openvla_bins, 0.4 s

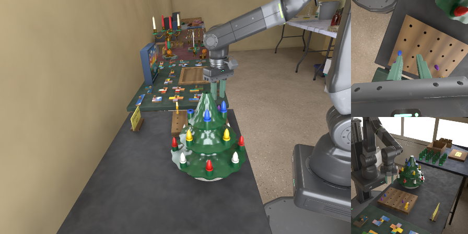R 171 -87 796, 9 87 49, -89 29 -35, 28. Base. Camera 478, -9 -86 -50

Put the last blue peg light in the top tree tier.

144 152 174 125 97 110 64 128 128 128
